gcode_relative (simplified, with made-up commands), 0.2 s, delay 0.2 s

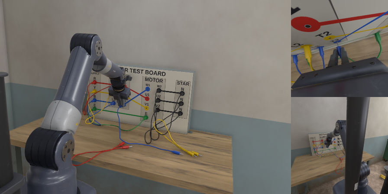R 705 64 126, 50 9 -86, 0 -99 -10, 12. Base. Camera -459 -458 503, 92 30 -25, 32 -94 5

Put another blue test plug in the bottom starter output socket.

G91 G1 X7.7 Y0.5 Z0.3 A-0.2 B-0.3 C0.1 S0.0
